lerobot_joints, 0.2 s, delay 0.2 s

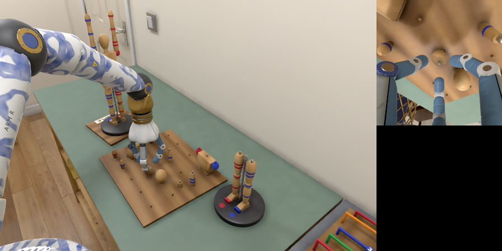R joints -58 52 -32 85 27 56 85, 468 309 55, -5 -8 -100, 42 -91 5, 39, tips 0 -28 146, 23 14 147, -24 14 146. Torso joints 590. Base. Camera 204 -283 624, 48 67 -56, 81 -59 -1
{"j1.pos": -58.5, "j2.pos": 52.2, "j3.pos": -31.6, "j4.pos": 85.4, "j5.pos": 27.4, "j6.pos": 55.8, "j7.pos": 84.6, "grip.pos": 27, "thumb_x.pos": 0.0, "thumb_y.pos": -27.7, "thumb_z.pos": 146.3, "index_x.pos": 23.4, "index_y.pos": 13.6, "index_z.pos": 146.7, "middle_x.pos": -23.9, "middle_y.pos": 13.6, "middle_z.pos": 146.2, "t1.pos": 589.8, "forward.pos": 0.0, "left.pos": 0.0, "turn_left.pos": 0.0}

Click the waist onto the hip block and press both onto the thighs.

{"j1.pos": -57.8, "j2.pos": 54.4, "j3.pos": -30.5, "j4.pos": 85.4, "j5.pos": 28.3, "j6.pos": 53.4, "j7.pos": 84.2, "grip.pos": 27, "thumb_x.pos": 0.0, "thumb_y.pos": -27.3, "thumb_z.pos": 145.7, "index_x.pos": 23.7, "index_y.pos": 13.7, "index_z.pos": 146.1, "middle_x.pos": -24.0, "middle_y.pos": 13.7, "middle_z.pos": 146.1, "t1.pos": 589.9, "forward.pos": -0.2, "left.pos": -0.1, "turn_left.pos": 0.0}
